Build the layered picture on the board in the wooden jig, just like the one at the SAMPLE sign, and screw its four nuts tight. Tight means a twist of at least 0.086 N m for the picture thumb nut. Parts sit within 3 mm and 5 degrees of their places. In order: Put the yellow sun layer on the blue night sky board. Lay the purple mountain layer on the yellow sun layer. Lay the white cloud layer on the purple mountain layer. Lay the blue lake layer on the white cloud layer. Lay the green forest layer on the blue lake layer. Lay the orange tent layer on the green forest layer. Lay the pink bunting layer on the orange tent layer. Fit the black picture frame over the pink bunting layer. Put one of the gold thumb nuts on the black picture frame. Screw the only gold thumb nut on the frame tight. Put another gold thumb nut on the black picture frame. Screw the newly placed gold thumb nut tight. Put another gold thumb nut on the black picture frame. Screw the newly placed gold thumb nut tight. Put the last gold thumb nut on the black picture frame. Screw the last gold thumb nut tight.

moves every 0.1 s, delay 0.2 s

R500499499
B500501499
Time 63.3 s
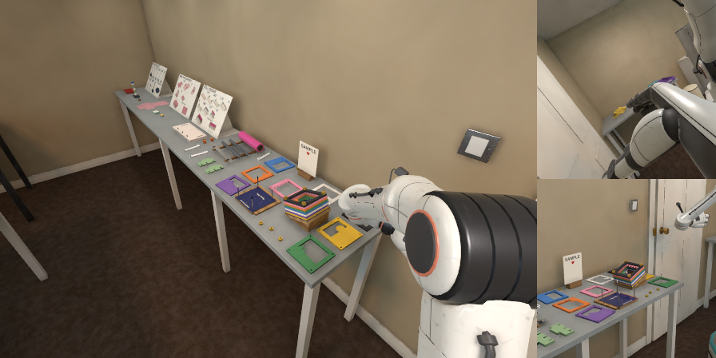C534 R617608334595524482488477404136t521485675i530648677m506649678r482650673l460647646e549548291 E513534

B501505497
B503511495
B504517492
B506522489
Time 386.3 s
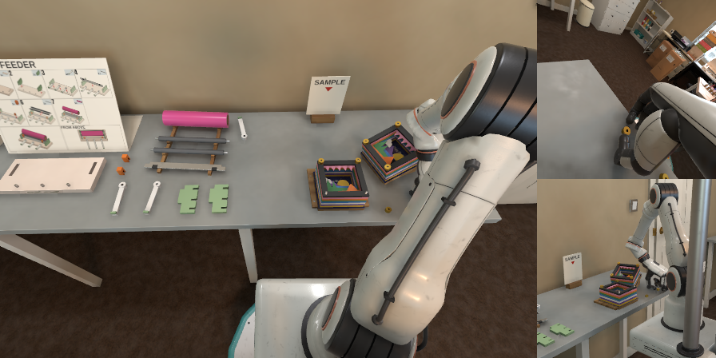C555 R620674344500600500543500410007t524546654i525587655m509561606r486557593l469555584e562543303 E500554

Ri500497501
Rt500502500i500497501
Rt500503500i500497501
Rt500499500i500501501
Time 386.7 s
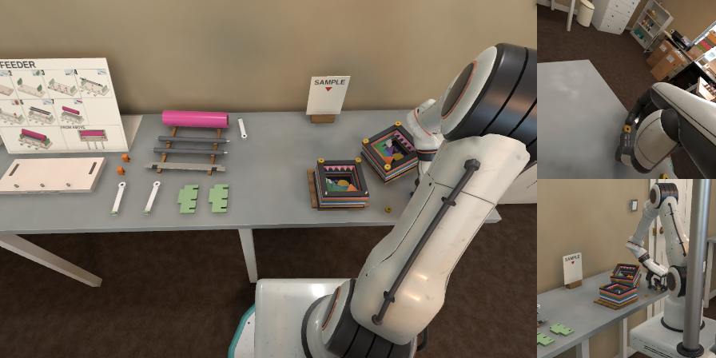C555 R620674344500600500543500410003t524549654i526584655m509561606r486557593l469555584e562543303 E500554

Rt500501499i500499500m500501499r500500499l501501499
Rt501503498i501498499m500500496r500500496l501501497
Rt501505498i501496499m500499495l501501496
Rm500500495r500500496l501501496
Rm500500495r500500496l501501497
Rm500500495r500501496l501501497
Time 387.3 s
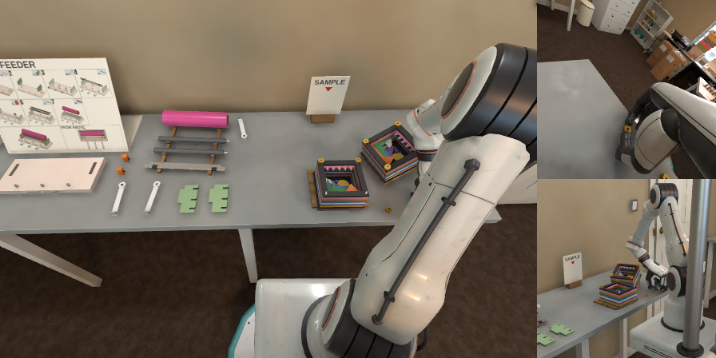C555 R620674344500600500543500410001t525550653i526583655m509561600r486557589l470556580e562543303 E500554

Rm500500496r500501496l500501497
Rm500500496r500501496l500501497
Rm500500496r500501496l500501497
R499500500m500501496r499501496l500501497
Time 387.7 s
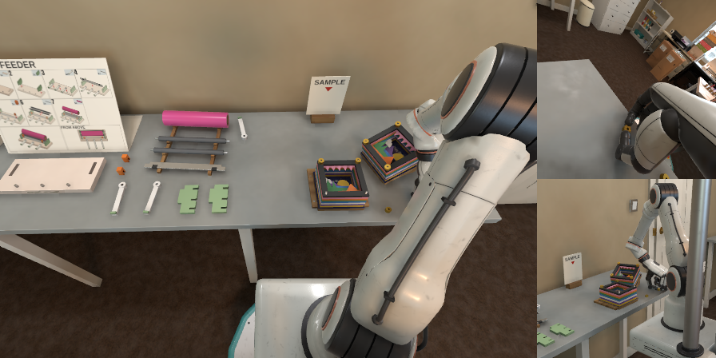C555 R620674344500600500543500410001t525550653i526583655m509561595r486558585l470558576e562543303 E500554

R499497500
R499493500i500496499m500502498r499502498l500501498
R500491499
R500486499
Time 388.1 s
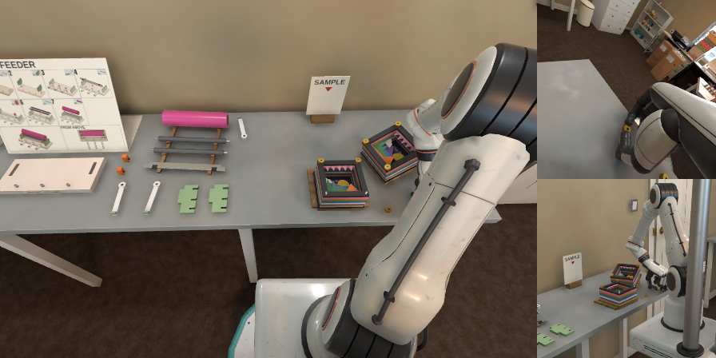C555 R619673344500600500543500410002t525550653i526583655m509563590r486559580l469559573e562543302 E500554

R500479499
R495472501500495500500
R489467504500488499500
R482472506500482499500
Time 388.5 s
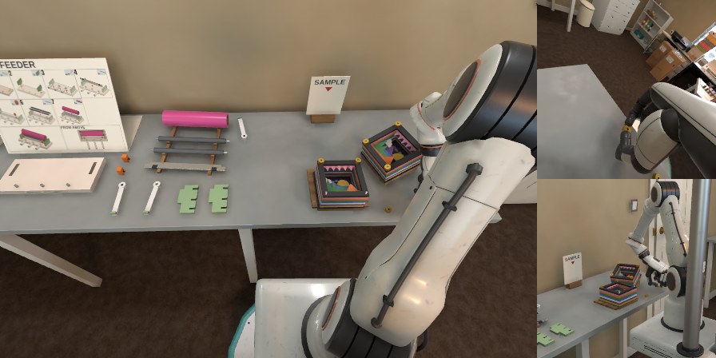C555 R619664344500600500546500411002t525550653i526583655m509564590r485560580l469560572e559540298 E500554

R478483507500478500500
R477491508500475500500
R477493509500475500500
R477492509500475500500
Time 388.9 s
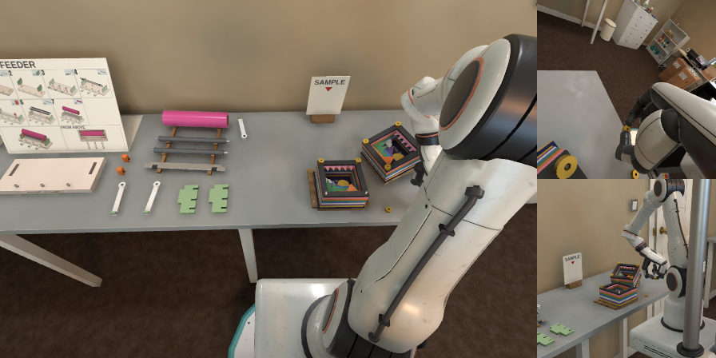C555 R611656347500600500568500427002t525550653i526583655m509564590r485560580l469560572e550534288 E500554

R477492508500475500500
R478493508500476500500
R477493508500476501500
R477492508500475501500
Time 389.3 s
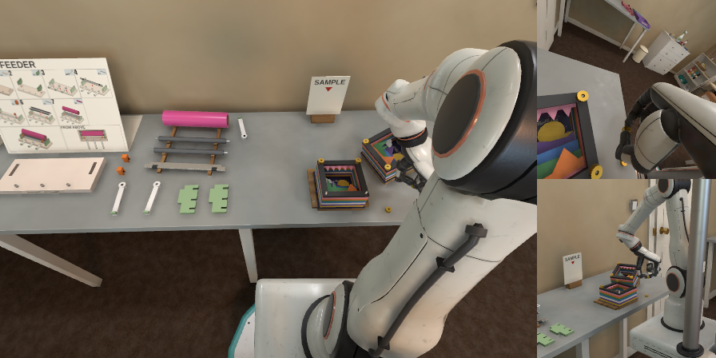C555 R601653351501600500591499458002t525550653i526583655m509564590r485560580l469560572e544531278 E500554

R477492508501475500500
R477493508501475500500
R477493508501475501500t500504499i501495498m500500499r500501499
R478493509501476501500
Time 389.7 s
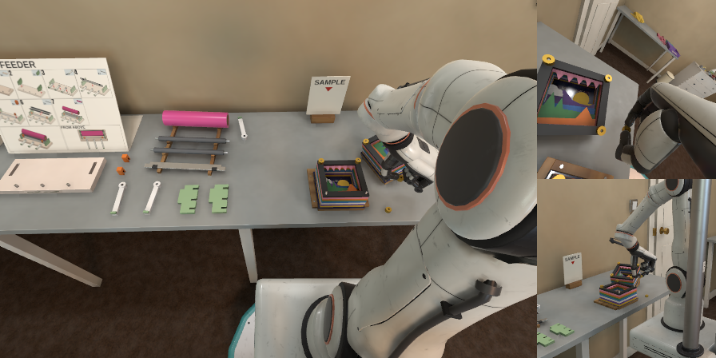C555 R590650356501600499600499501002t525550653i526583655m509564590r485560580l469560572e540529266 E500554

R478492509501476501500
R478493508500475501500
R478493508500475501500
R479493508501477501500
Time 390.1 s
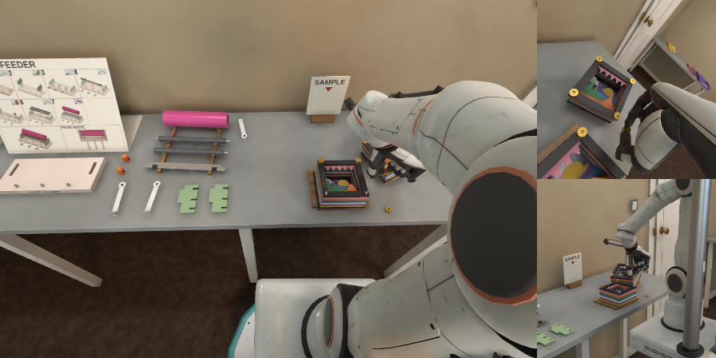C555 R580647360501600499592499539002t525549654i526582655m509564589r486561579l469560572e538529256 E500554

R483494506501481501500
R489495504501488501500
hold
hold
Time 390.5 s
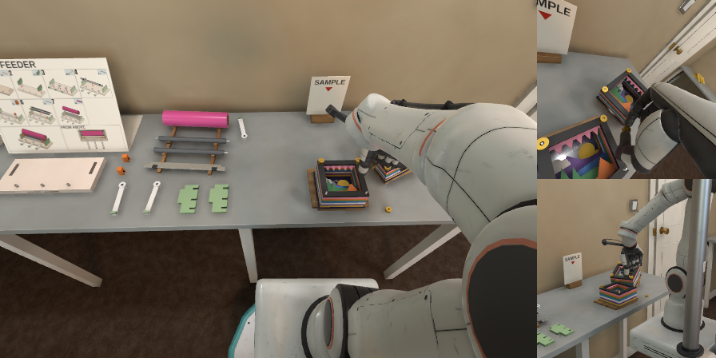C555 R572644363502600500577499563002t525549654i526582655m509564589r486561579l469560572e537529249 E500554

R501500500500500501500
hold
hold
R500500500 B497503500
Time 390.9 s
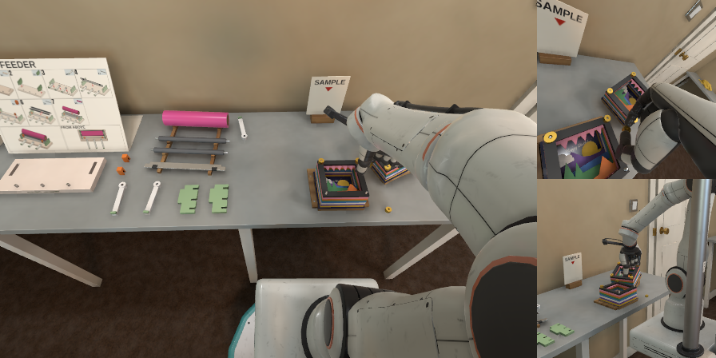C555 R572644363501600500577499564002t525549654i526582655m509564589r486561579l469560572e537529249 E500554

B490512500
B479523500
R498498498501500500500 B471532500
B466538500
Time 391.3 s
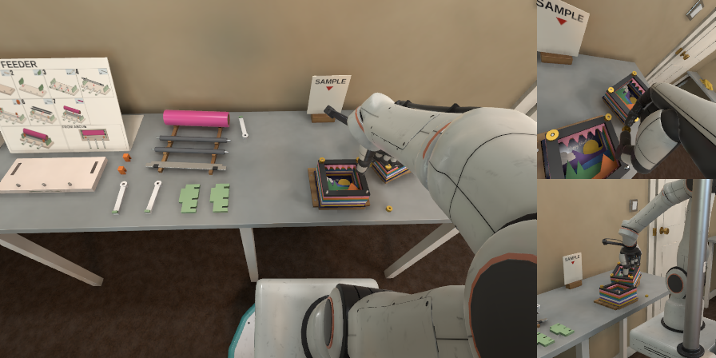C555 R572645363500600499577500564002t525549654i526582655m509564589r486561579l469560572e537529248 E500554

B466539500
B470533500
B477525500
B487514500
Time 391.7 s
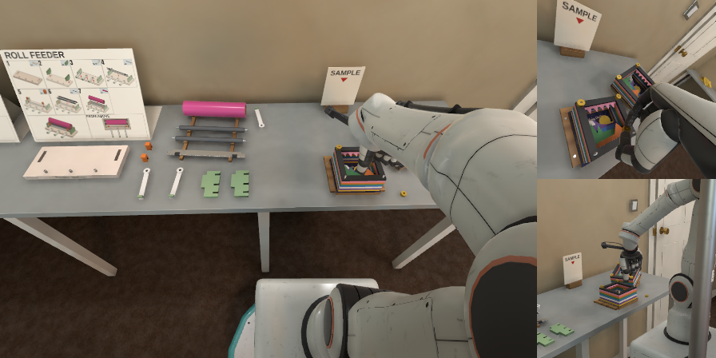C555 R572644363500600501577499564002t525549654i526582655m509564589r486561579l469560572e536529247 E500554

hold
hold
hold
hold
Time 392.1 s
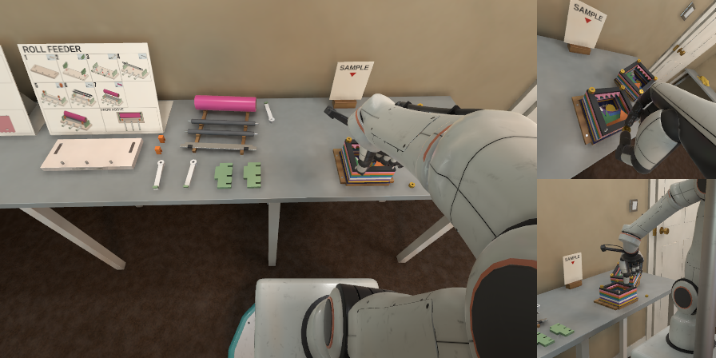C555 R572644363500600501577499564002t525549654i526582655m509564589r486561579l469560572e537529248 E500554

hold
hold
R497500502500497500500
R494501504500494500500
R494503503499493500500
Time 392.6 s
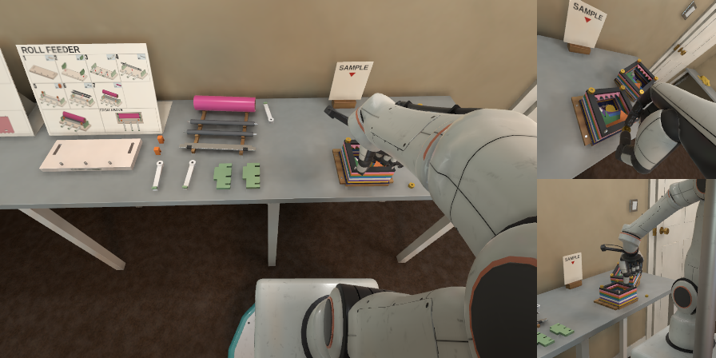C555 R572644363500600501576499565002t525549654i526582655m509564589r486561579l469560572e537529249 E500554

R495505501500495501500
R497509500500497501500
R499511500
R500508500
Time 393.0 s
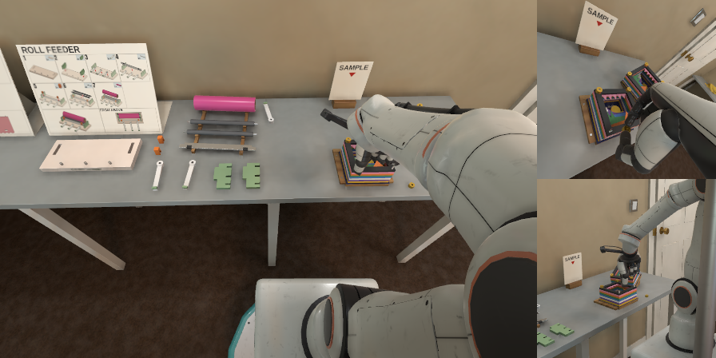C555 R569647364500600500570500571002t525549654i526582655m509564589r486561579l469560572e537529250 E500554

R501502500
hold
hold
hold
